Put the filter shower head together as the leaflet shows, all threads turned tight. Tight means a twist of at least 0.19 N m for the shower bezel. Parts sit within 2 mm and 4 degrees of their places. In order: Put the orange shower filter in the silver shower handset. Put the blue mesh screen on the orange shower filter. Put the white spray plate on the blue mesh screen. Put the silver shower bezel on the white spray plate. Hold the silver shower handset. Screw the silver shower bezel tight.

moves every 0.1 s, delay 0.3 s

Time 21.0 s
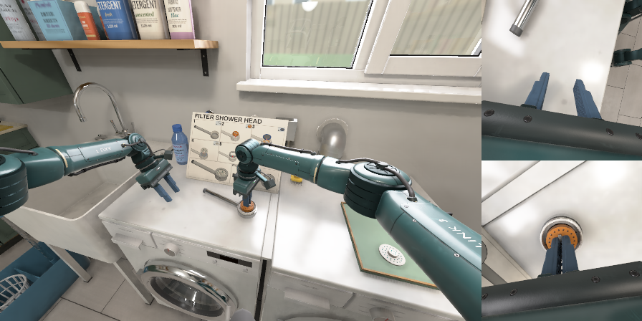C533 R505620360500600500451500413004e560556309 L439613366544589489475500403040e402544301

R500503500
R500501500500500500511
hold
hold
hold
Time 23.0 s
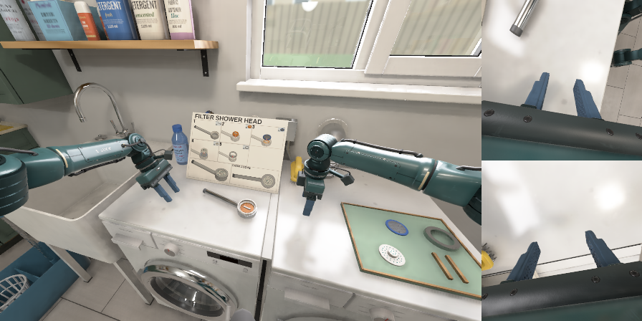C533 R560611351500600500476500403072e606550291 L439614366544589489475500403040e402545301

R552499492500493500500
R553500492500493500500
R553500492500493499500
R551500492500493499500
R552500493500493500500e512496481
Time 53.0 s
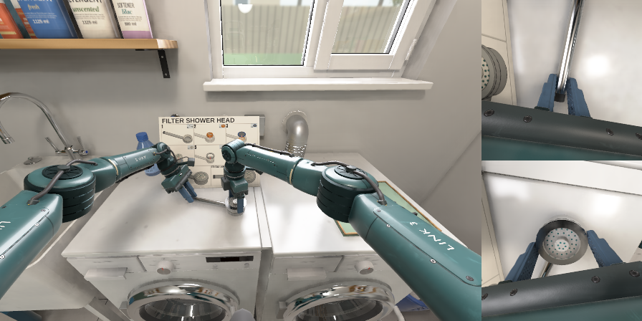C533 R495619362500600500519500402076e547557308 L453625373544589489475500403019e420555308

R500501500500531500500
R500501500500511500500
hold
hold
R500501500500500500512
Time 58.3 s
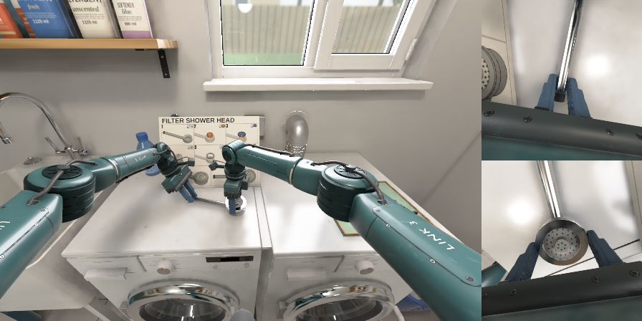C533 R495620362500600500543500590076e547555308 L453625373544589489475500403019e420555308

R500500500500554499500
R500501500500554499500
R500501500500554499500e500498499
R500501500500553499500
R500501500500554499500
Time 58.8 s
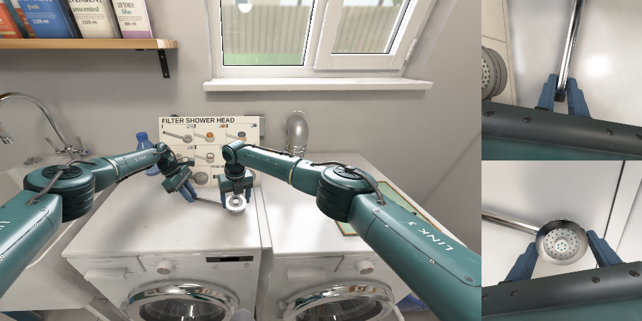C533 R495620362500600500600500508076e547557308 L453625373544589489475500403019e420555308

R500501500500555499500
R500501500500554499500e499499500
R500501500500554499500
R500501500500554499500
R500501499499554500500
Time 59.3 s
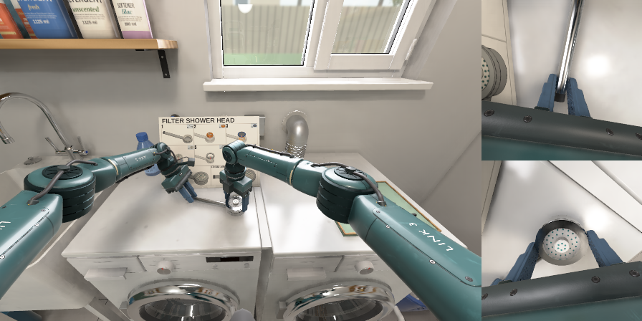C533 R495620362499600500558501418076e547556308 L453625373544589489475500403019e420555308

R500501499499554500500
R500501500500550500500e498499501
R500501500500531500500
R500501500499511500500
hold
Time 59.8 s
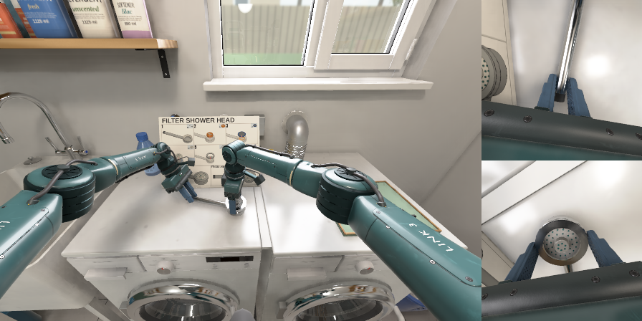C533 R495620362500600500460500408076e547557308 L453625373544589489475500403019e420555308

hold
R500501500500500500512
hold
R500500500
hold
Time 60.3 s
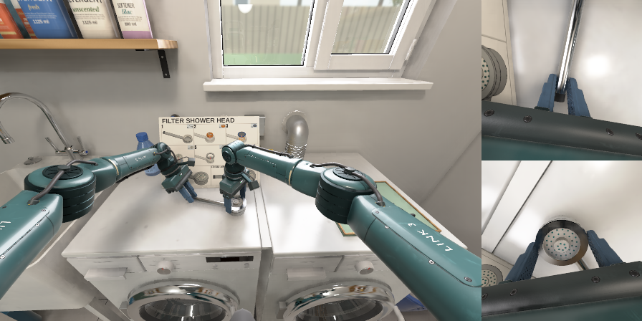C533 R495620362500600500443500418076e546557308 L453625373544589489475500403019e420555308

R500499500500496500500
R500500500500477500500
R500500500500456501500
R500500500500447501500
R500500500500446500500e500497500
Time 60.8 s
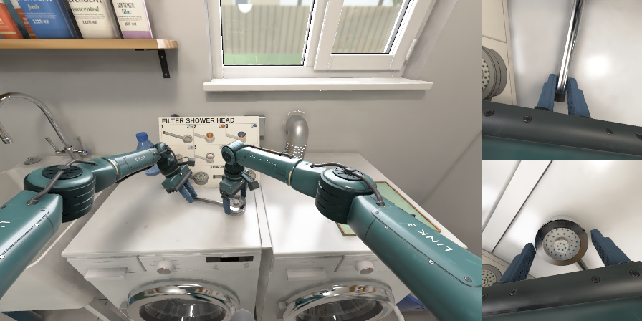C533 R495620362500600500456500410088e546557308 L454625373544589489475500403019e420555308

R500500499500446500500
R500499500500446500500
R500500500500446500500
R500500500499447500500
R500500500499446500500e498497500
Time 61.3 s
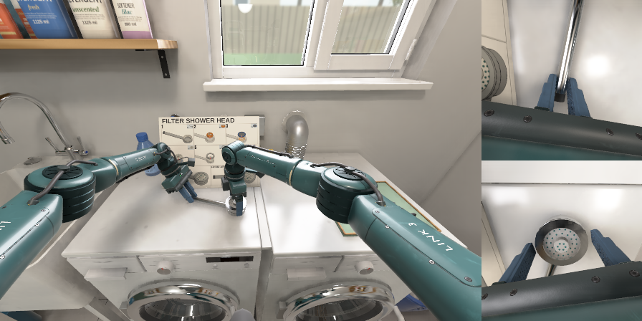C533 R495621362500600500546500411088e547557308 L454625373544589489475500403019e420555308

R500500500500446500500
R500499500500447501500
R500500500500446501500
R500500500500446500500e500496500
R500500500500446500500
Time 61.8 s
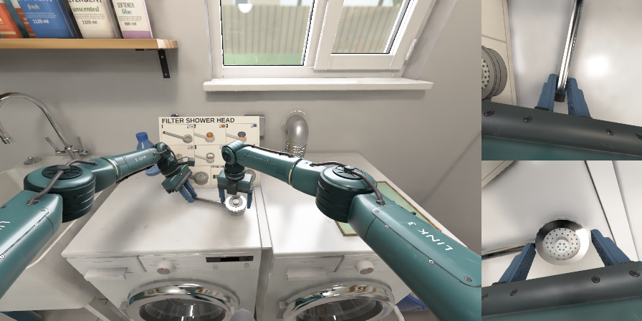C533 R495620362500600500600500494088e547556308 L453625373544589489475500403019e420555308

R500499500500446500500
R500500500500446500500
R500500500500446500500
R500500500500446500500
R500500500500446500500e500497500
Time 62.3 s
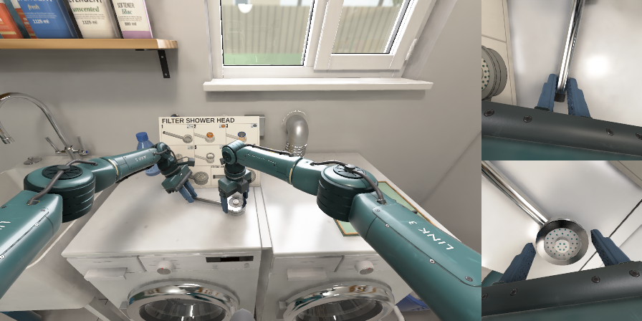C533 R495620362500600500556500583088e547556308 L453625373544589489475500403019e420555308

R500500500500446500500
R500499500500446500500
R500500500499447500500
R500500500500447501500e500497502
R500500500500451501484
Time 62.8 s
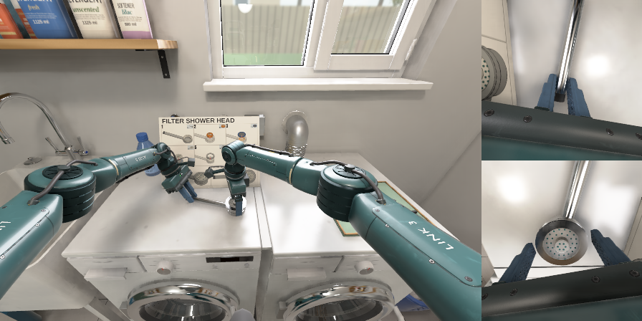C533 R495620362500600500457500590088e547556308 L453626373544589489475500403019e420555308

R501499500500469500500
R500500500500488500500
hold
hold
R500500500500523500495
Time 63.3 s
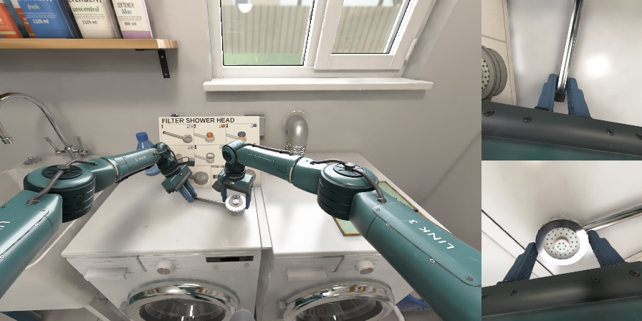C533 R495620362500600500406500533076e547555308 L453625373544589489475500403019e420555308

R500500500500546500500
R500500500500554500500
R500500500500554499500e498498500
R500500500500554499500
R500501500500554500500
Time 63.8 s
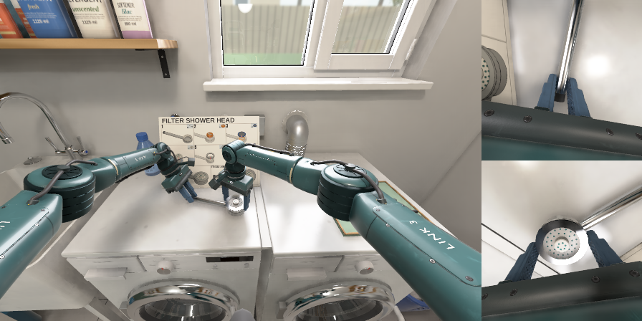C533 R495620362500600500429500571076e547556308 L453625373544589489475500403019e420555308

R500501500500554500500
R500501500500553500500e500499500
R500501500500554500500
R500501500500554500500
R500501500500554500500
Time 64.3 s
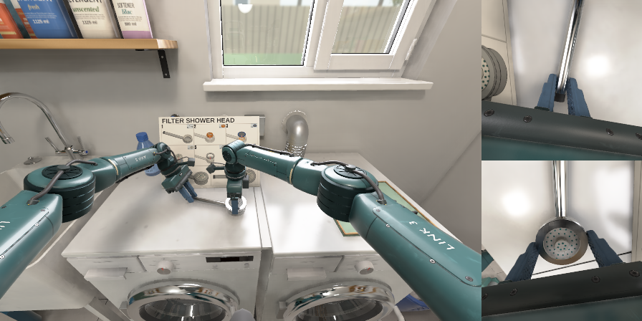C533 R495620362500600500525500597076e547556308 L453625373544589489475500403019e420555308

R500501500500554500500
R500501500500554499500e498498500
R500501500500554499500
R500501500500554500500
R500501500500554500500
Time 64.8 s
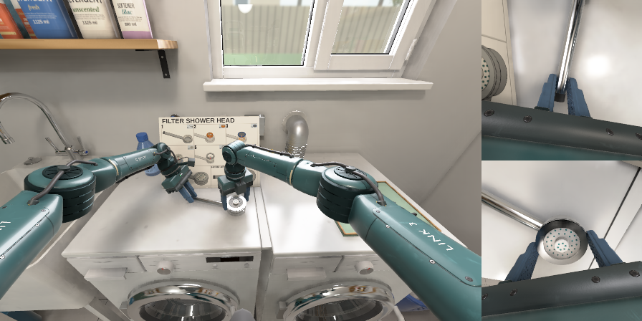C533 R495620362500600500596500529076e547556308 L453625373544589489475500403019e420555308

R500501500500554499500
R500501500500554499500e498499500
R500501500500554499500
R500501500500554499500
R500501500500554500500
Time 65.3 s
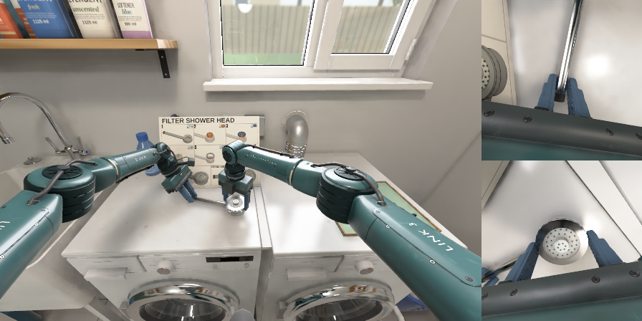C533 R495620362500600500574500432076e547557308 L453625373544589489475500403019e420555308

R500501500500554500500e500499500
R500501500499554500500
R500501500500551500500
R500501499500531500500
R500501500500510500500
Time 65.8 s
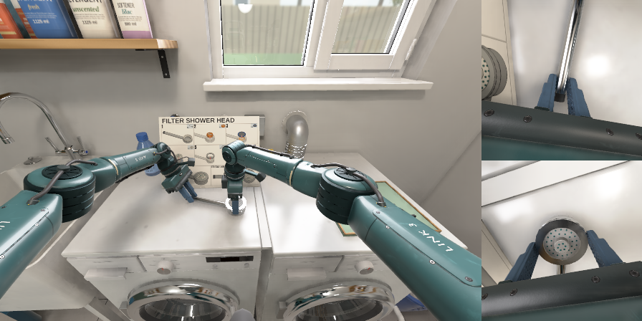C533 R495620362500600500479500402076e547557308 L453625373544589489475500403019e420555308

hold
hold
R500501500500500500512
hold
hold
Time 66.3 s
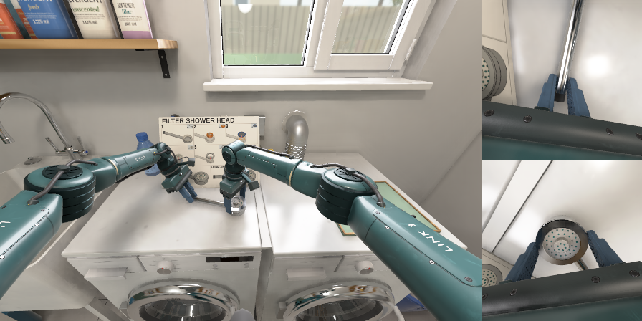C533 R495620362500600500444500417076e547557308 L453625373544589489475500403019e420555308

hold
R500499500500488500500
R500499500500467500500
R500500500500454500500e499498501
R500500500499450500500
